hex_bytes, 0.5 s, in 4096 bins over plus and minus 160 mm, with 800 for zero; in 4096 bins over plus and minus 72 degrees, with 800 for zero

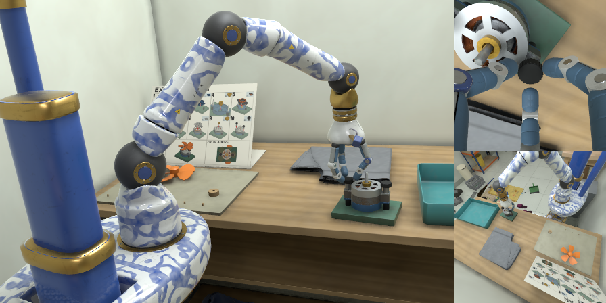R 262 489 1179, 1 100 -1, -90 2 43, 28, tips 0 -22 146, 19 11 147, -19 11 146. Base. Camera 595, -3 32 95, 99 10 0

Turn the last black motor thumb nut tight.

7FA7FF87C7FC7F4444D498008297FF7D87EC80081D7F07FE800800800
